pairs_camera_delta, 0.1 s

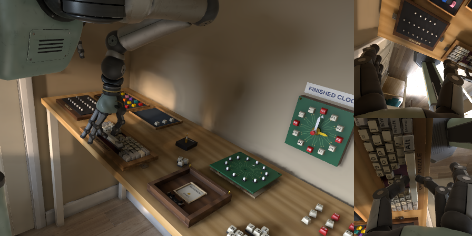R -238 54 934, -15 92 35, -74 13 -66, 10, tips 0 -16 144, 23 79 144, 0 12 146, -23 83 143. L -460 -285 1137, -12 91 39, 87 28 -41, 126, tips 0 76 145, 23 -74 147, 0 -74 147, -23 -74 147. Base. Camera 1317, 12 -91 -39

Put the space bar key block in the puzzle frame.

R: position x=+2 y=+1 z=+0 grip=-10 thumb thumb_x=+0 thumb_y=+8 thumb_z=-3 index index_x=+0 index_y=+0 index_z=+0 middle middle_x=+0 middle_y=-11 middle_z=-5 ring ring_x=+0 ring_y=+5 ring_z=-4 | L: rotation rx=+0.0 ry=+0.0 rz=+0.1 | base forward=+0 left=+0 turn_left=+0.0
